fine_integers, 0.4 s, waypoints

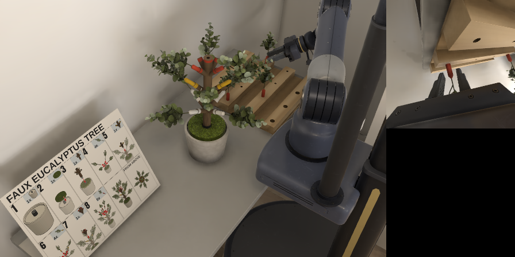R 448 -445 68, 73 46 -50, -53 85 0, 30. Base. Camera -217 965 1173, 43 -56 -71, -80 -60 -1
44833,-44487,6766,-5785,20322,3376,2962,0,0,0

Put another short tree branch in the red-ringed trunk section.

45949,-43846,6073,-5855,20305,3444,0,10,-9,3
